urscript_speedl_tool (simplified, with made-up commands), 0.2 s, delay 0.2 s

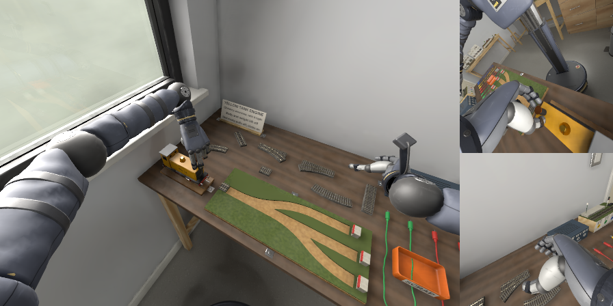R 402 422 367, -20 64 74, 97 0 26, 75, tips 15 2 124, 21 92 125, 4 92 125, -12 93 122, -28 94 107. L -121 488 433, 0 100 0, -46 0 89, 26, tips 15 -27 125, 24 -68 125, 6 -68 125, -10 -40 66, -21 -39 60. Base. Camera 613, 0 72 70, 100 0 0

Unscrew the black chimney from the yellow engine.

right: speedl(in_tool([0.000, 0.000, 0.000, 0.00, 0.00, 0.00]), a=5)
right: rq_move(54)
right: set_thumb([0.000, 0.000, 0.000])
right: set_index([0.000, 0.000, 0.000])
right: set_middle([0.000, 0.000, 0.000])
right: set_ring([0.000, 0.000, 0.000])
right: set_little([0.000, 0.000, 0.000])
left: speedl(in_tool([0.000, 0.000, 0.000, 0.00, 0.00, 0.00]), a=5)
left: rq_move(221)
left: set_thumb([0.000, -0.008, 0.000])
left: set_index([0.000, 0.014, 0.000])
left: set_middle([0.000, 0.012, 0.000])
left: set_ring([0.000, 0.000, 0.000])
left: set_little([0.000, 0.000, 0.000])
set_base([0.000, 0.000, 0.00])
